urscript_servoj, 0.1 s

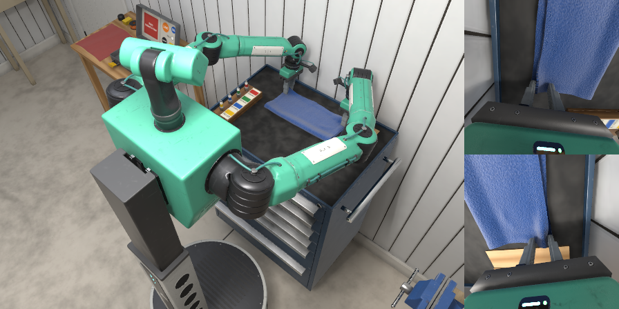R joints 75 15 -85 46 -97 88 -60, 748 -163 985, -14 1 -99, 99 0 -14, 26. L joints 81 11 -102 42 -81 81 -59, 751 132 985, -15 0 -99, -99 0 15, 26. Torso joints 796. Base. Camera -299 -613 2175, 41 46 -79, 68 -73 -7
servoj([1.3106, 0.2634, -1.4779, 0.8007, -1.6941, 1.5282, -1.0414]) # right
rq_move(194) # right
servoj([1.4216, 0.1847, -1.7857, 0.7405, -1.4165, 1.4197, -1.0287]) # left
rq_move(194) # left
set_torso([0.796])
set_base([0.000, 0.000, 0.0000])

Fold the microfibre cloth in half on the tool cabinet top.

servoj([1.3119, 0.2645, -1.4779, 0.8036, -1.6970, 1.5227, -1.0397]) # right
rq_move(176) # right
servoj([1.4311, 0.2049, -1.7926, 0.7889, -1.4389, 1.3809, -0.9975]) # left
set_base([0.000, 0.000, -0.0001])
